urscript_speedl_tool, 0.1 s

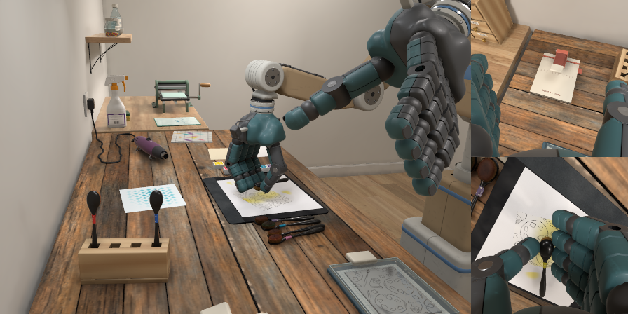R 65 374 976, -2 100 -2, -79 -1 62, 16, tips 0 -27 181, 43 14 184, 14 14 184, -14 14 184, -43 14 184. L 140 112 469, -67 63 -40, -50 1 87, 156, tips 0 97 180, 43 -93 183, 14 -93 183, -14 -93 183, -43 -93 183. Camera 433, 1 30 95, 100 -3 0

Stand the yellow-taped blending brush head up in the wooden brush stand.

speedl(in_tool([0.165, 0.016, -0.118, -0.04, 0.57, -0.21]), a=5) # right
rq_move(253) # right
set_thumb([0.000, 0.000, 0.000]) # right
set_index([0.000, 0.000, 0.000]) # right
set_middle([0.000, 0.000, 0.000]) # right
set_ring([0.000, 0.000, 0.000]) # right
set_little([0.000, 0.000, 0.000]) # right
speedl(in_tool([0.000, 0.000, 0.000, 0.00, 0.00, 0.00]), a=5) # left
rq_move(0) # left
set_thumb([0.000, 0.000, 0.000]) # left
set_index([0.000, 0.000, 0.000]) # left
set_middle([0.000, 0.000, 0.000]) # left
set_ring([0.000, 0.000, 0.000]) # left
set_little([0.000, 0.000, 0.000]) # left
